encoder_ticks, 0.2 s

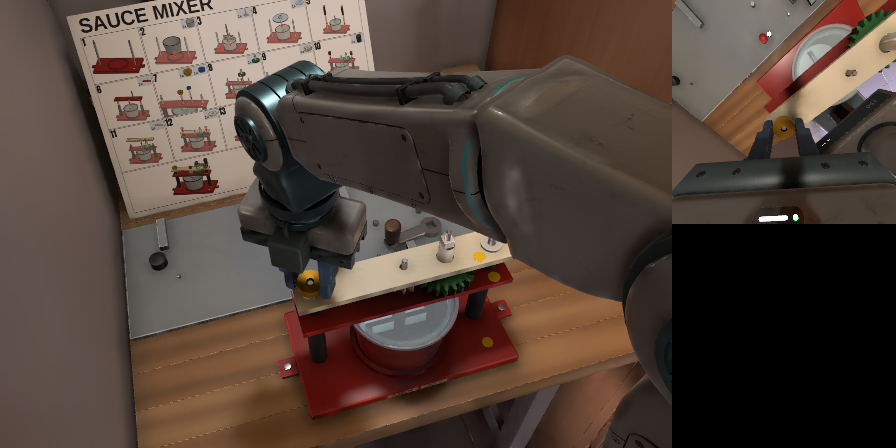R joints -9 0 5 119 0 62 58, 411 85 1063, 0 0 -100, -70 -71 0, 29. Torso joints 488. Camera 60 196 1599, 59 -24 -77, -42 -91 -4
1949,2043,2102,3397,2050,2751,2708,29,488

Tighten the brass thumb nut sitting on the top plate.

1950,2043,2104,3398,2050,2751,2875,0,488
